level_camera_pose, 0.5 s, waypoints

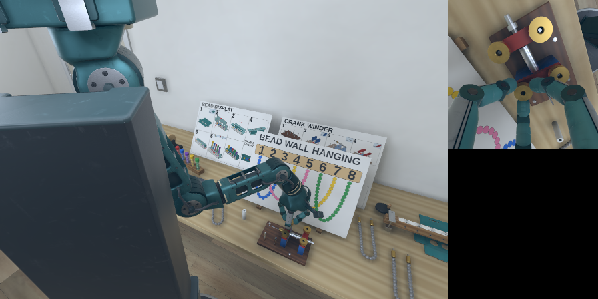R 213 655 518, 0 100 -1, -100 0 -5, 22, tips 0 -19 153, 16 9 153, -18 10 153. Base. Camera 738, -2 56 83, 100 3 0
R553664380500600499400500495022t500500500i500500500m500500500 B500500500

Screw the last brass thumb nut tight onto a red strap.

R553664380500600500440500580005t500508496i491494495m511493494
